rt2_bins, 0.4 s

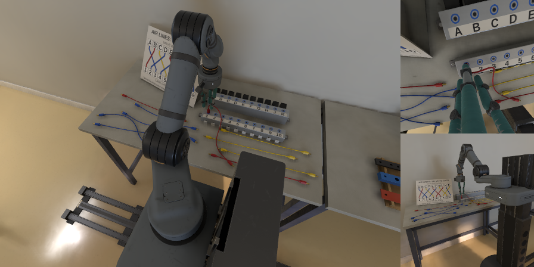R 141 -542 103, 0 0 -100, -86 -51 0, 30. Base. Camera -36 100 801, 19 -54 -82, -95 -32 0

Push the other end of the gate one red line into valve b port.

0 123 139 169 151 126 157 195 128 128 128
